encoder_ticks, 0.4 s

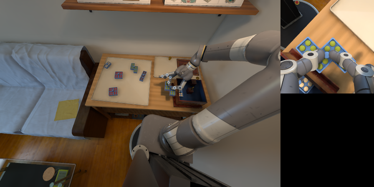R joints 47 26 45 118 -19 77 -74, 423 31 176, -34 37 -87, 66 75 6, 7, tips 0 -17 175, 30 108 170, 0 13 178, -30 95 176. Torso joints 699. Base. Camera 1 172 788, 44 11 -89, 24 -97 0
2588,2343,2565,3386,1835,2925,1201,7,0,-17,175,30,108,170,0,13,178,-30,95,176,699,0,0,2048

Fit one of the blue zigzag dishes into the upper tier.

2671,2388,2516,3296,1690,3054,1023,0,0,4,165,30,108,171,0,-19,160,-30,94,176,699,0,0,2048
